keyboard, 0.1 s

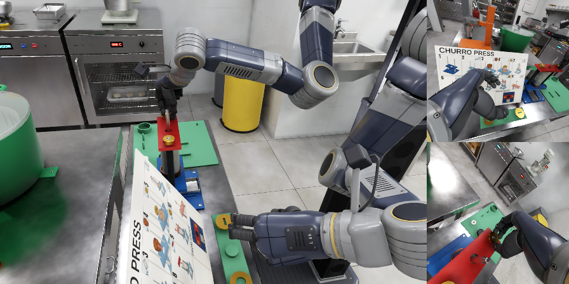R -113 391 671, 0 100 0, -52 0 85, 14, tips 8 30 123, 22 62 125, 6 55 123, -11 43 56, -22 42 51. L 92 391 316, -20 67 72, 96 0 27, 59, tips 15 -9 124, 23 -84 125, 6 -84 125, -10 -41 66, -21 -39 60. Base. Camera 643, 2 59 81, 100 -4 0

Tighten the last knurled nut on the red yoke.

R> w1 q2 z2 thumb 0 -1 0 index 0 1 0 middle 0 1 0 L> x1
